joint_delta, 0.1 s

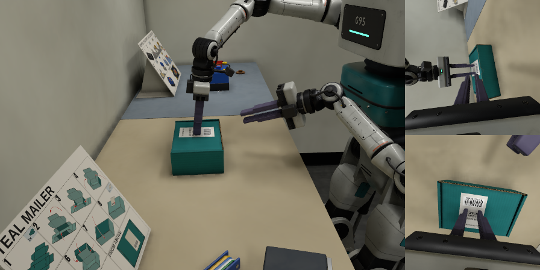R joints 103 16 -124 70 -73 62 56, 593 -129 891, 14 -1 -99, 12 99 0, 30. L joints 16 17 -62 126 -24 -63 -38, 444 -64 945, 83 -45 -32, -34 4 -94, 14. Torso joints 376. Base. Camera 688 931 1358, -10 -90 -42, -99 13 -5

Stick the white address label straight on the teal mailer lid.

R489496497487503495492500 L501500501495499504502500 B500500500
